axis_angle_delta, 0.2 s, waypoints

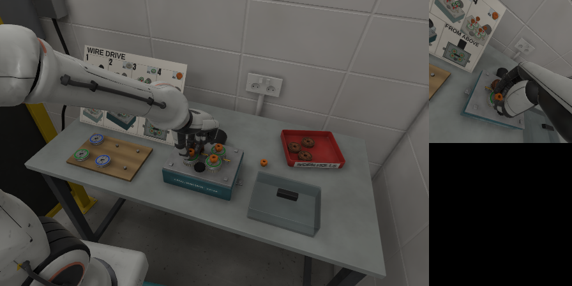R 490 -142 121, -1 0 -100, 96 -29 -1, 16, tips 21 47 176, 35 84 178, 8 85 178, -15 61 80, -31 59 72. Base. Camera -70 -295 699, 72 10 -68, 18 -98 4

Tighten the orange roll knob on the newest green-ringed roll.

position: 0.0 -0.1 0.1; rotation: 0.00 0.00 -1.00 5.5; gripper: 0.1; thumb: 0.2 2.5 -0.9; index: -0.3 -1.4 -0.5; middle: -0.1 -1.2 -0.5; ring: 0.0 0.1 0.0; little: 0.1 0.0 0.0
base: 0.0 0.0 0.0
